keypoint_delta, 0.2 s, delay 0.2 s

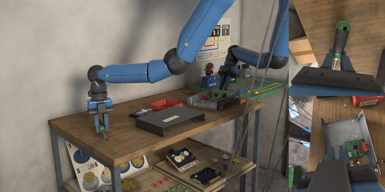R 417 339 1495, -38 82 -43, -75 0 67, 19. L -193 395 1082, 0 100 0, 94 0 34, 26. Base. Camera 427, -1 24 97, 100 4 0

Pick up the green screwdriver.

R500500500 L501453500475499491524499508 B500500500
